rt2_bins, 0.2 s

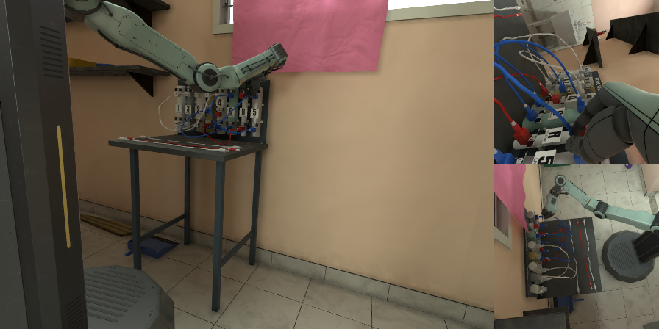R 735 -333 970, 67 8 -74, 17 95 26, 0, tips 20 45 148, 22 66 150, 8 52 80, -14 49 72. Base. Camera -565 -648 887, 95 23 -20, 24 -97 5

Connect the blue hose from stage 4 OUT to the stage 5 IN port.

0 129 128 128 128 128 128 254 128 128 128 128 128 128 128 128 127 128 128 127 128 128 128
